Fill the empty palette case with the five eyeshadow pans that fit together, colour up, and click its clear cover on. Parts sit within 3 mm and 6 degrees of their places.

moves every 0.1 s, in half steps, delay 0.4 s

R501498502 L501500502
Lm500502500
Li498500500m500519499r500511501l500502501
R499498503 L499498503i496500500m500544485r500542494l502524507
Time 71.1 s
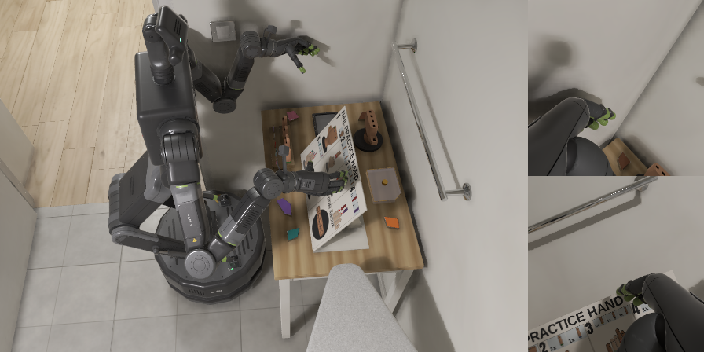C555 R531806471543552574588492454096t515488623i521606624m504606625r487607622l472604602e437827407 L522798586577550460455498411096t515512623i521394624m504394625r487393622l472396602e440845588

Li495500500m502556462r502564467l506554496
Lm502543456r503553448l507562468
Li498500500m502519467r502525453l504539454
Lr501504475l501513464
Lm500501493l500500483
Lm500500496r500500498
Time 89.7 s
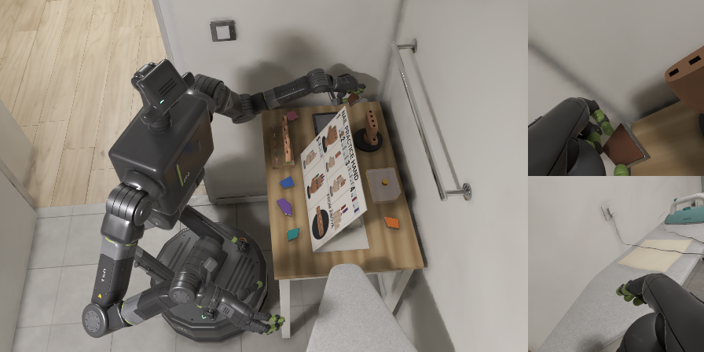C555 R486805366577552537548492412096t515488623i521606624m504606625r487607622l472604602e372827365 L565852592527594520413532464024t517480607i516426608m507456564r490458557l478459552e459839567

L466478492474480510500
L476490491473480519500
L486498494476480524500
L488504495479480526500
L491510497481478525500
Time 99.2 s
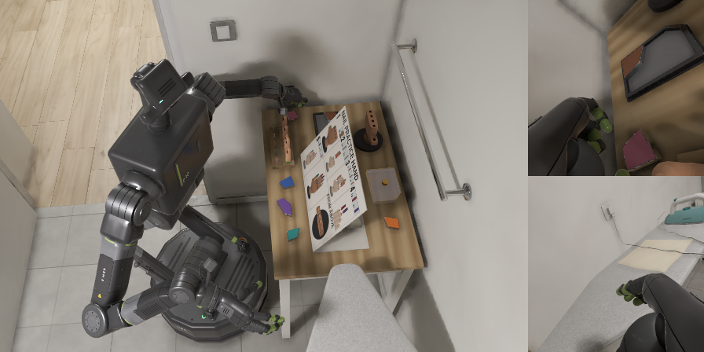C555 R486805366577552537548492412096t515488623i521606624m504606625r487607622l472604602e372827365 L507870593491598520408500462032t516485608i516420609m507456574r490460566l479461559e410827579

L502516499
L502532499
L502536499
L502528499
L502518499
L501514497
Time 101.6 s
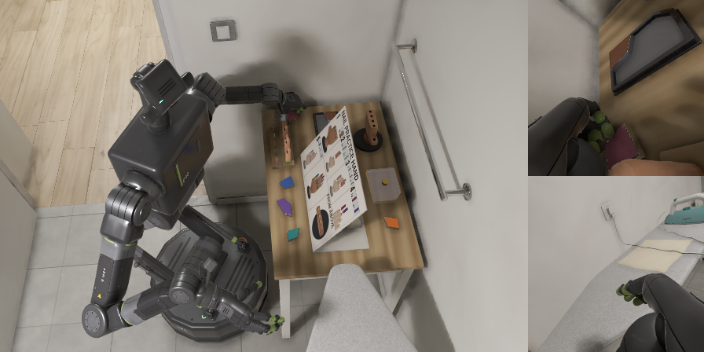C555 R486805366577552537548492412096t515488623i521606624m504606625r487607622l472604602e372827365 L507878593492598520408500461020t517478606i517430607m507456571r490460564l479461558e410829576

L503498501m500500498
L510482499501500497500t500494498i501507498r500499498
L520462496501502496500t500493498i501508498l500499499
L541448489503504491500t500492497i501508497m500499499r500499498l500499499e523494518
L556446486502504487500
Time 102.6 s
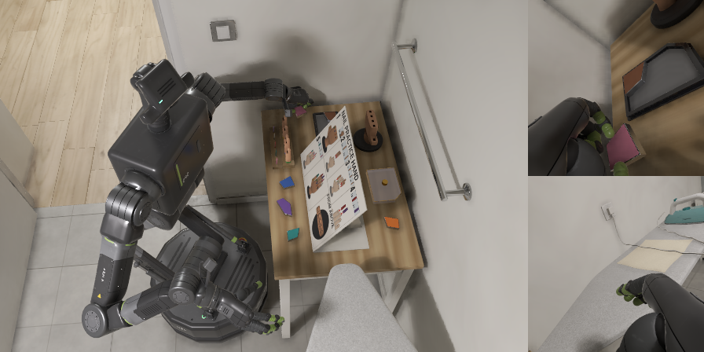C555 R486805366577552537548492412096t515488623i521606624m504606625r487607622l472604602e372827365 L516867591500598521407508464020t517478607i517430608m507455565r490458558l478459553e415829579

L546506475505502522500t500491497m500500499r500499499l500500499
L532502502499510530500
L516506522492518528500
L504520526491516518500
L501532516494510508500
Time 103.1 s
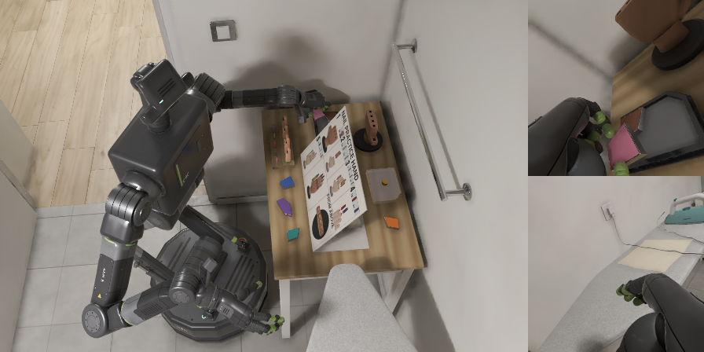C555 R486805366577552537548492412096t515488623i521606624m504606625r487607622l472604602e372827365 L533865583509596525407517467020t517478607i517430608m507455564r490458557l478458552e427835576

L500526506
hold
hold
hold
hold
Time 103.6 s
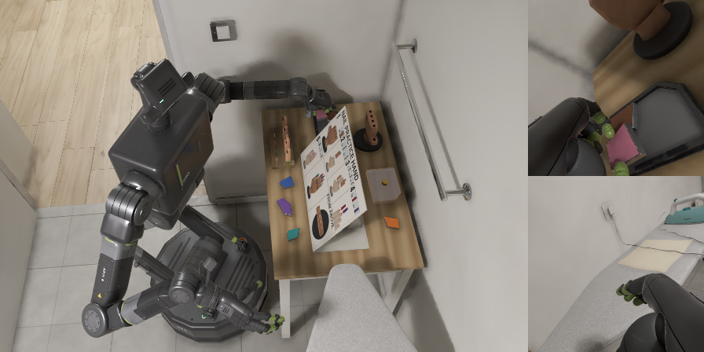C555 R486805366577552537548492412096t515488623i521606624m504606625r487607622l472604602e372827365 L536871587495598521403499477020t517478607i517430608m507455563r490457556l478458551e437830582

hold
hold
hold
L503500497
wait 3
L502502499506504500500
L503508501510506499500
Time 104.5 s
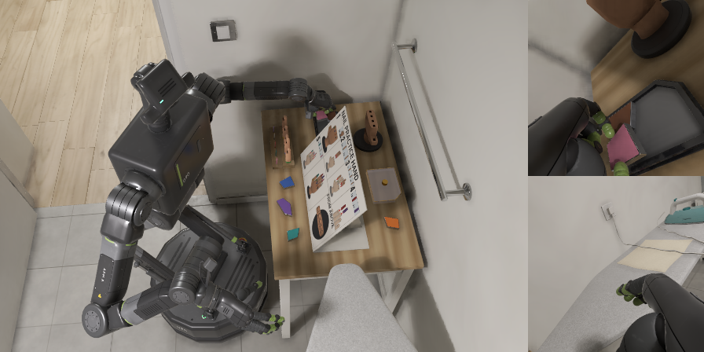C555 R486805366577552537548492412096t515488623i521606624m504606625r487607622l472604602e372827365 L536871587495598521403500477020t517478607i517430608m507455563r490457556l478458551e437830582

L503512501508506499500
L502512499504502501500
L504508499
L504504499
L506500500
hold
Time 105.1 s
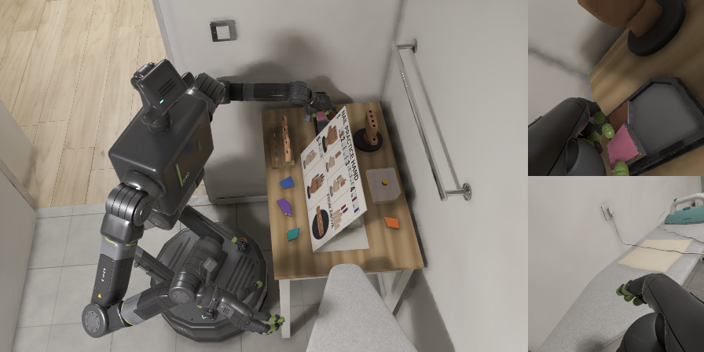C555 R486805366577552537548492412096t515488623i521606624m504606625r487607622l472604602e372827365 L536873587496597526402501481020t517478607i517430608m507455563r490457556l478458551e437830582

L504500499
L502502499
L502504499
L502504499
hold
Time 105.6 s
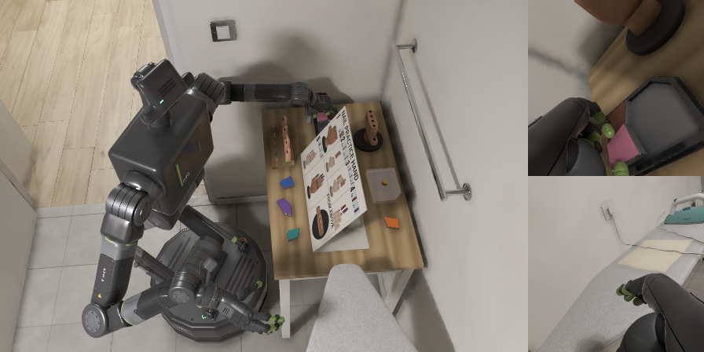C555 R486805366577552537548492412096t515488623i521606624m504606625r487607622l472604602e372827365 L537874587496596526402501480020t517478607i517430608m507455563r490457556l478458551e438831582

L500500500
L501500502
L499500504
L499500504
L499498504t499491497
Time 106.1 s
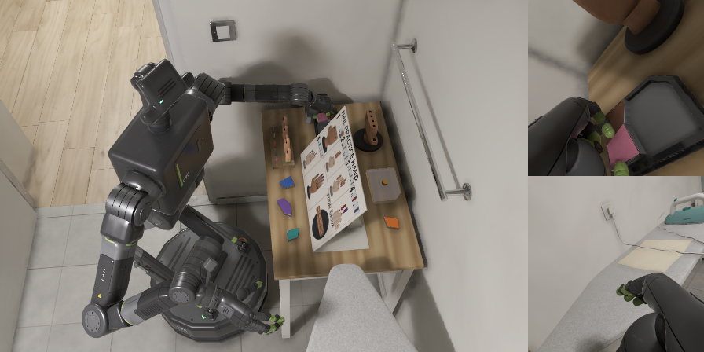C555 R486805366577552537548492412096t515488623i521606624m504606625r487607622l472604602e372827365 L537875587496596526402501480020t517478607i517430608m507455563r490457556l478458551e438831581

hold
L500498500
hold
hold
Lt500495499i501505498
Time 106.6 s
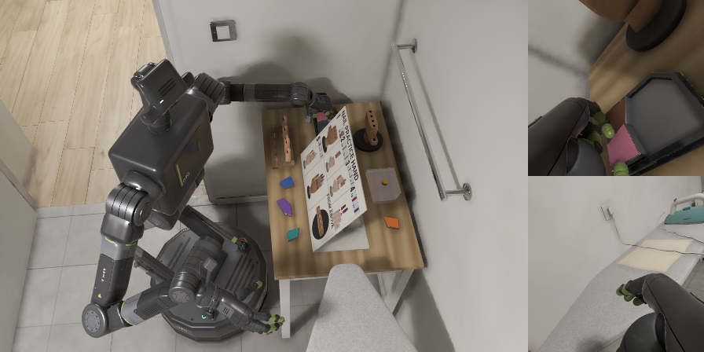C555 R486805366577552537548492412096t515488623i521606624m504606625r487607622l472604602e372827365 L537875589496596526402501480020t517478607i517430608m507455563r490457556l478458551e437831582

L502500499t501500500i500501500
Lt500501500i500499500
Lt500502500i500498500
Lt499503500i500497500
Lt499504500i499496500
Li499495500m500501504r500500503l500500502
Lm500500506r500502506l501502505
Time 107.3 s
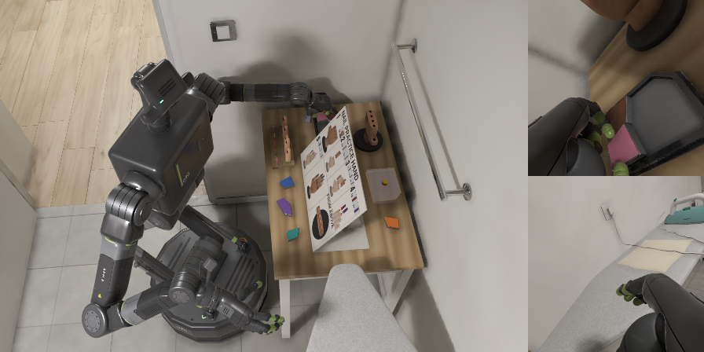C555 R486805366577552537548492412096t515488623i521606624m504606625r487607622l472604602e372827365 L536875589496596526402501480020t517478607i517430608m507455563r490457556l478458551e437831582

Li500498499m500500506r500501504l500501503
Lt500500499m499500506r500502505l501502505
Lm499501505r500502504
hold
Lm500501502r500500502l500500502
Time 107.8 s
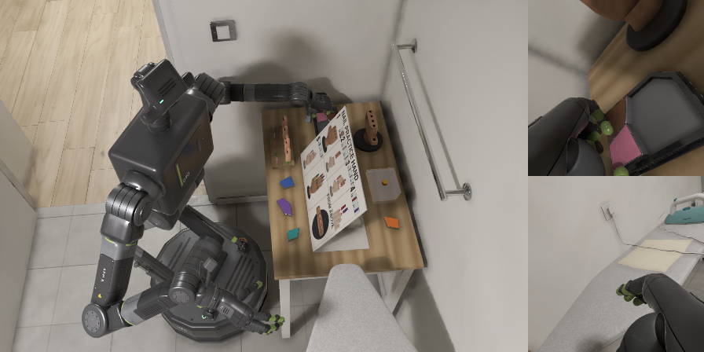C555 R486805366577552537548492412096t515488623i521606624m504606625r487607622l472604602e372827365 L537875589496596526402501480027t516482607i516424608m507456566r490457559l478459553e437831582

Lr500500502
hold
Ll501500501
hold
L499496498t500502501i500498500
L497476490497502497500
L495456483495506491500
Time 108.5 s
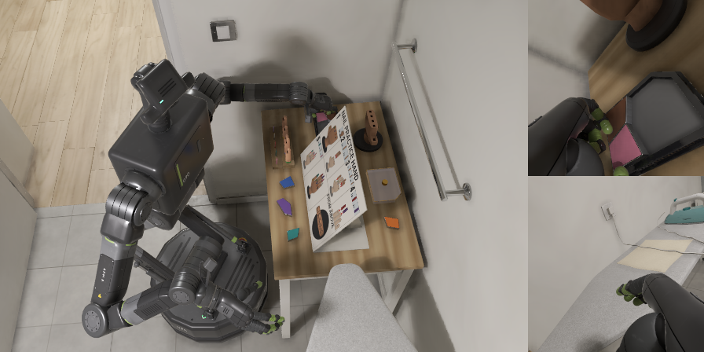C555 R486805366577552537548492412096t515488623i521606624m504606625r487607622l472604602e372827365 L537875589496596526402501480027t516482606i516424607m506457574r490460566l479461559e437831582

L488442470493510483500
L481442460491514478500
L479444454490518476500
L480450450490520474500e440492496
L479452448491520473500
L479456448493520473500
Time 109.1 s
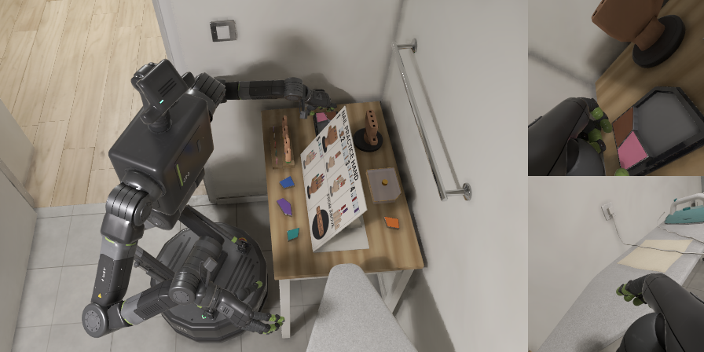C555 R486805366577552537548492412096t515488623i521606624m504606625r487607622l472604602e372827365 L535866584505597522402509485030t516484607i516422607m506457574r490460566l479461560e433830582

L479456448496522474500
L480458443498526473500
L480460443502526472500
L482466443504526473500
L485470440507528475500
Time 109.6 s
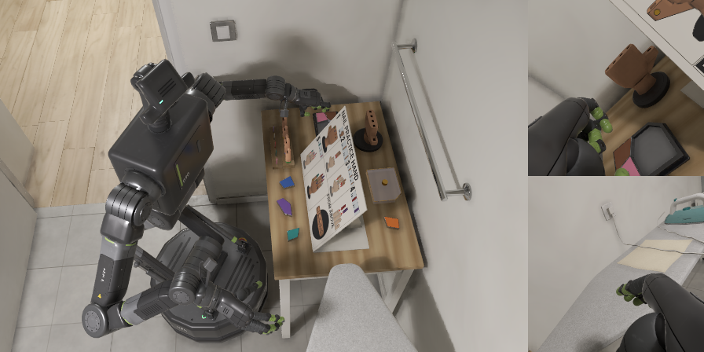C555 R486805366577552537548492412096t515488623i521606624m504606625r487607622l472604602e372827365 L530853571531594512405531501030t516484607i516422607m506457574r490460566l479461560e418828580

L488474435509528476500
L491480432510528478500
L494484428512528479500
L498492423515528481500
L500498416515528481500
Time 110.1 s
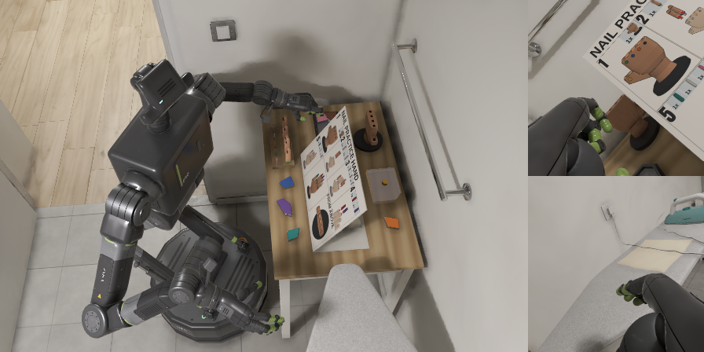C555 R486805366577552537548492412096t515488623i521606624m504606625r487607622l472604602e372827365 L526844556554584505418552524030t516484607i516422607m506457574r490460566l479461560e406824579

L504504408517528482500
L506510406520528485500
L507514403522530489500
L505518404523530493500
L502520407522528497500
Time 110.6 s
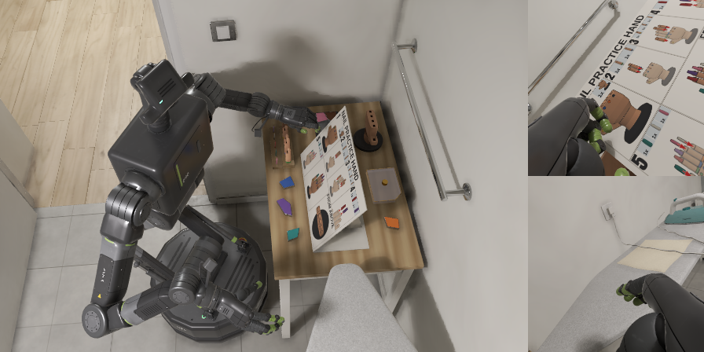C555 R486805366577552537548492412096t515488623i521606624m504606625r487607622l472604602e372827365 L525841536569572499437561549030t516484607i516422607m506457574r490460566l479461560e405824579

L499522410523528501500
L495522418525530505500
L493522425526530509500
L489520432525528511500
L487520439523528514500
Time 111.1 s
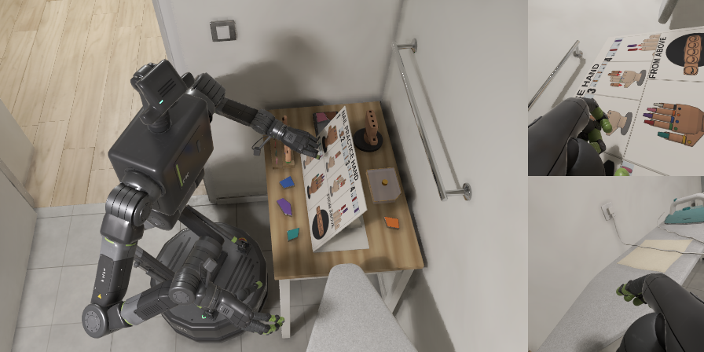C555 R486805366577552537548492412096t515488623i521606624m504606625r487607622l472604602e372827365 L526845511574567495457552574030t516484607i516422607m506457574r490460566l479461560e417830578

L483518447524528515500
L483516455522528516500
L483514459520528517500
L483514466520528517500
L481514473520530517500
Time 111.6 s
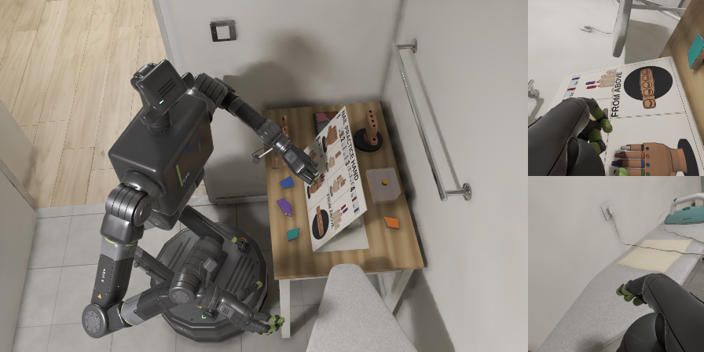C555 R486805366577552537548492412096t515488623i521606624m504606625r487607622l472604602e372827365 L522850493567574493475531592030t516484607i516422607m506457574r490460566l479461560e438831581

L479514480519530519500e568474497
L478512484519530519500
L479510486516532518500
L480508490514532519500
L479508494514532519500
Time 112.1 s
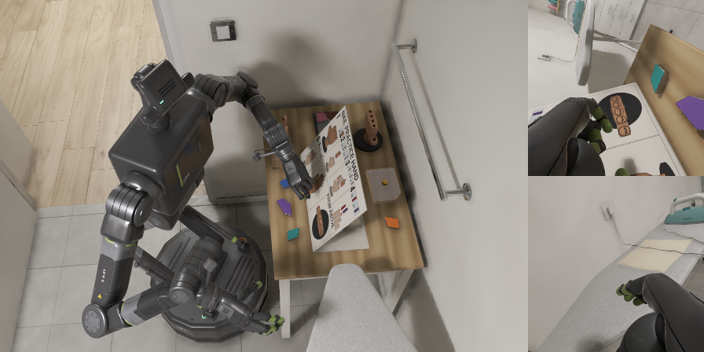C555 R486805366577552537548492412096t515488623i521606624m504606625r487607622l472604602e372827365 L516855484554584493497510599030t516484607i516422607m506457574r490460566l479461560e460826582

L480510498514532519500
L479510500514532519500
L480508502512532519500
L480508502512534519500
L482508504510534518500
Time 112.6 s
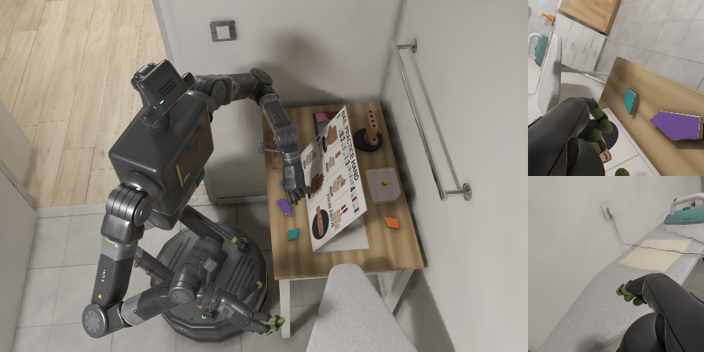C555 R486805366577552537548492412096t515488623i521606624m504606625r487607622l472604602e372827365 L510858481539592493524497597030t516484607i516422607m506457574r490460566l479461560e474820580

L482508504510534518500
L482508504511534520500
L482510504511534520500
L483516505511534520500
L483522505508532518500
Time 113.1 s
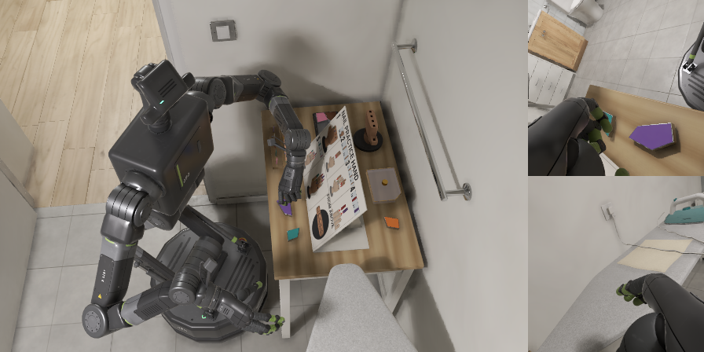C555 R486805366577552537548492412096t515488623i521606624m504606625r487607622l472604602e372827365 L504861482522597494552493585030t516484607i516422607m506457574r490460566l479461560e482819576

L487532506505526517500
L491536505504520513500
L494526502
L498510501
hold
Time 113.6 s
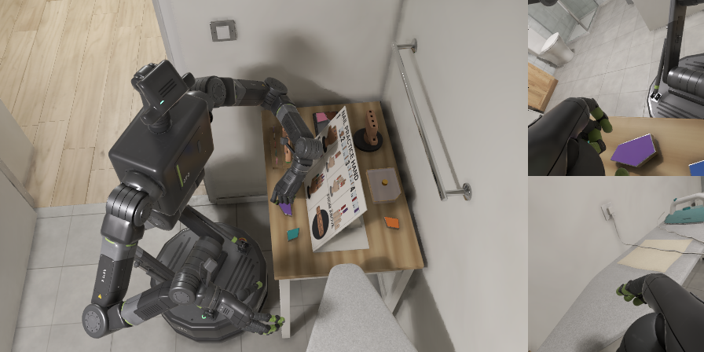C555 R486806366577552537548492412096t515488623i521606624m504606625r487607622l472604602e372827365 L499865484504600498575498566030t516484607i516422607m506457574r490460566l479461560e487821568

L500500500500500500500
hold
L500510500
L500528500
L498538501
L498532501
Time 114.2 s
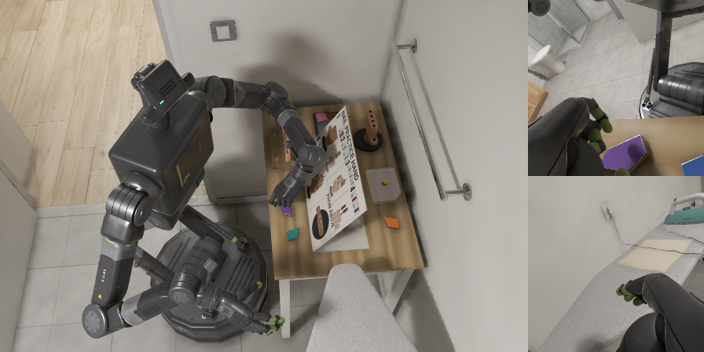C555 R486805366577552537548492412096t515488623i521606624m504606625r487607622l472604602e372827365 L498870484500600500580500560030t516484607i516422607m506457574r490460566l479461560e488823565

L500522500
L502516499
L501510502
hold
L500500500
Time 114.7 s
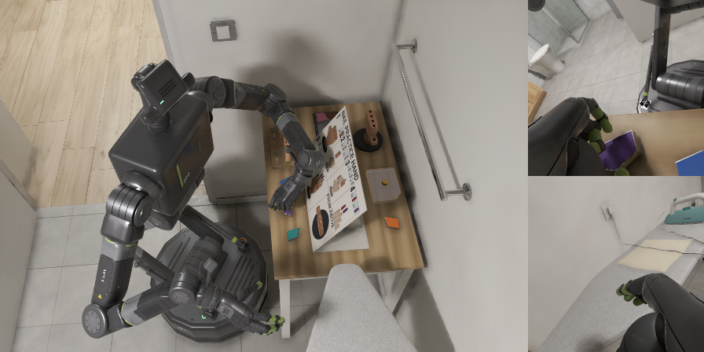C555 R486806366577552537548492412096t515488623i521606624m504606625r487607622l472604602e372827365 L497876484500600500580500560030t516484607i516422607m506457574r490460566l479461560e486825564

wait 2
Lt500498499i500503500
Lt500496499i500505500
hold
Lt501495500i501505500
Li501505500
hold
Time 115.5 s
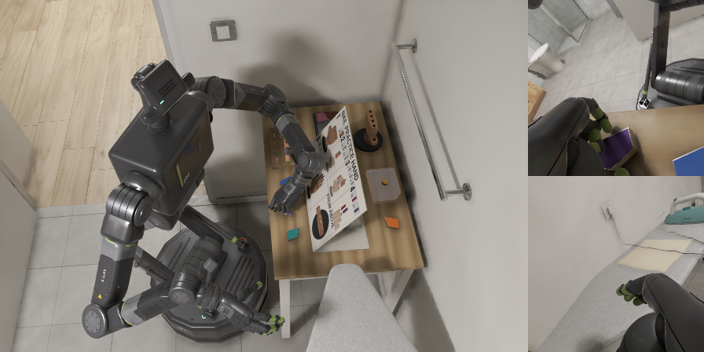C555 R486806366577552537548492412096t515488623i521606624m504606625r487607622l472604602e372827365 L497878484500600500580500560029t516484607i516423607m506457574r490460566l479461560e486826564

Lt500498500i500505501
Lt500502500i500501500
Lt499499499i500503499m500500499r500499498l500500498
Lt500496498i501505497m500500497r500500497
Ll501500497
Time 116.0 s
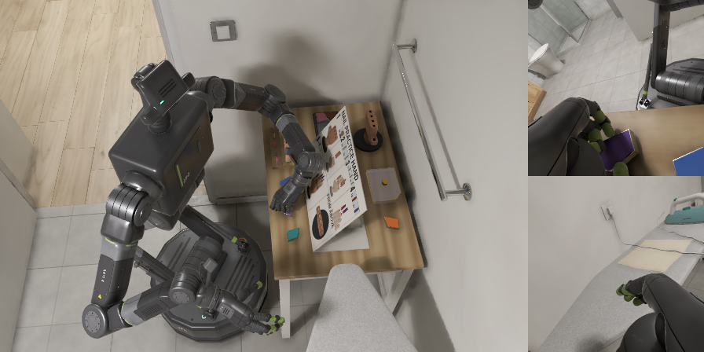C555 R486806366577552537548492412096t515488623i521606624m504606625r487607622l472604602e372827365 L497878484500600500580500560019t517478607i517431608m506457574r490460566l479461560e486826564

Lt501493498i501507498m500500497r500500497
Lm500500497r500500497l501500498
Lm500500497r500500497l500500498
Li501509497m500500497r500500497l500500498
Lm500500497r500500497l500500498
Lm500500497l500499498
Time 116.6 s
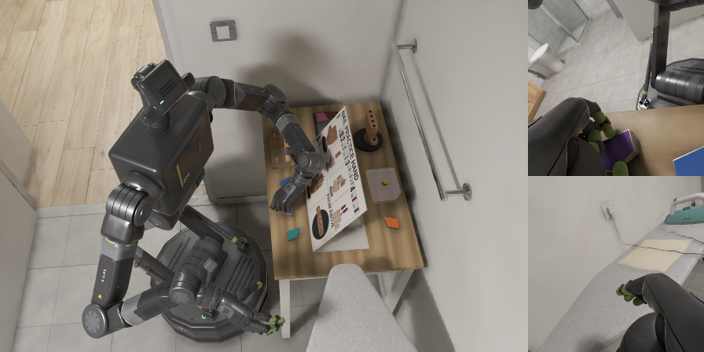C555 R486806366577552537548492412096t515488623i521606624m504606625r487607622l472604602e372827365 L497878484500600500580500560019t517478606i517431607m506457571r490460563l479460557e486826564

Lt500493498m500500497r500499497l500499498
L501500502l500499498
Lm500499498l500499498
Lt500492497i502510496r500499499
L501502502l500499499
